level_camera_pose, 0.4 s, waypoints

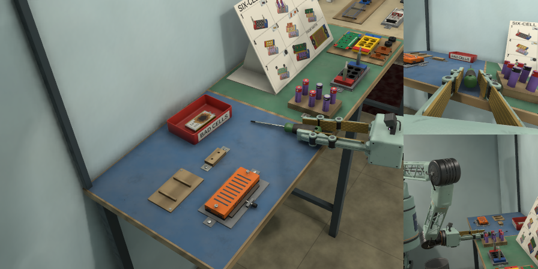R 233 749 909, -90 9 43, 43 0 90, 45. Base. Camera 771, -5 63 77, 100 8 0
R558687477410509543543500590045 B500500500

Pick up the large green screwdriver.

R558687477410509543543500590000
